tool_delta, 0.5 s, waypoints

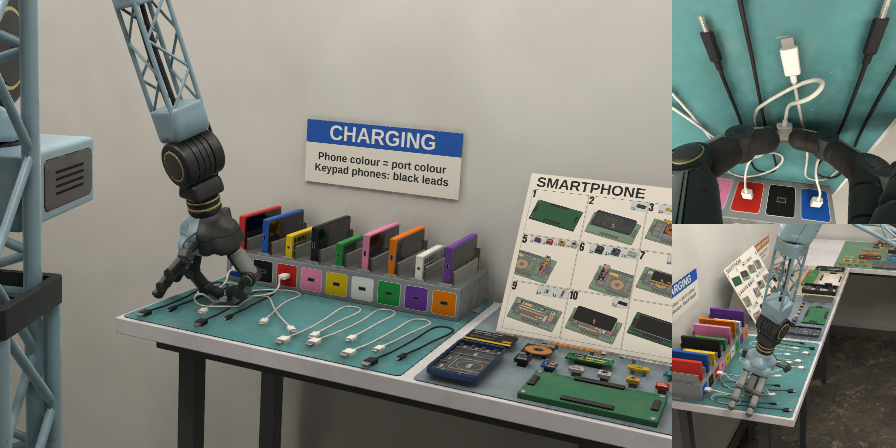R -179 482 1665, 20 95 25, -90 7 43, 8, tips 0 -17 157, 30 126 155, 0 15 162, -30 126 155. Camera 495, 1 20 98, 100 -5 0

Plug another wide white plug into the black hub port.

R501500506500500500492t500510494i500500500m500485492r500499500
